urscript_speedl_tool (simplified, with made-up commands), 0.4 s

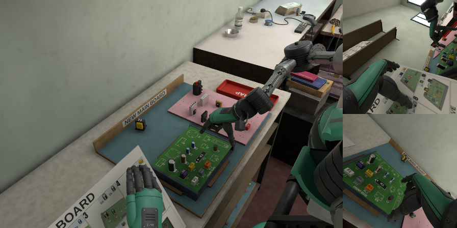R 139 653 670, -2 100 5, -86 -4 50, 71, tips 16 -11 123, 16 106 124, 6 44 77, -10 40 66, -21 39 60. L -89 545 367, -39 59 71, -18 71 -68, 96, tips 15 12 123, 21 -106 124, 4 -106 125, -13 -107 122, -28 -104 102. Base. Camera 765, -2 63 78, 100 3 0

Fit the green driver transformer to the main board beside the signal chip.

right: speedl(in_tool([-0.031, 0.000, -0.016, 0.00, 0.01, 0.01]), a=5)
right: rq_move(120)
right: set_thumb([-0.003, 0.037, 0.003])
right: set_index([0.000, -0.047, 0.004])
right: set_middle([0.000, 0.000, 0.000])
right: set_ring([0.000, 0.000, 0.000])
right: set_little([0.000, 0.000, 0.000])
left: speedl(in_tool([0.000, 0.000, 0.000, 0.00, 0.00, 0.00]), a=5)
left: rq_move(0)
left: set_thumb([0.000, 0.000, 0.000])
left: set_index([0.000, 0.000, 0.000])
left: set_middle([0.000, 0.000, 0.000])
left: set_ring([0.000, 0.000, 0.000])
left: set_little([0.000, 0.000, 0.000])
set_base([0.000, 0.000, 0.000])
